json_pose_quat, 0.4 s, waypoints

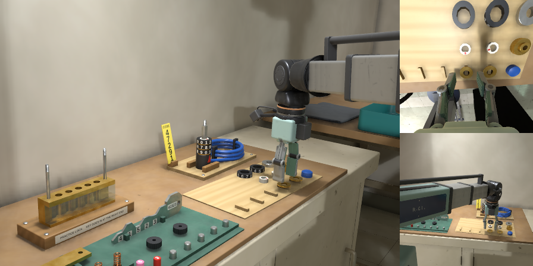R 616 -361 41, 0 0 -100, -5 -100 0, 45. Base. Camera 159 579 412, 58 -77 -27, -79 -61 4
{"arm": {"position": [0.616, -0.361, 0.041], "rotation": [0.000, -1.000, 0.025, 0.001], "gripper": 0.045}, "base": [0.000, 0.000, 0.000]}

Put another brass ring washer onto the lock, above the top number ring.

{"arm": {"position": [0.616, -0.361, 0.025]}}
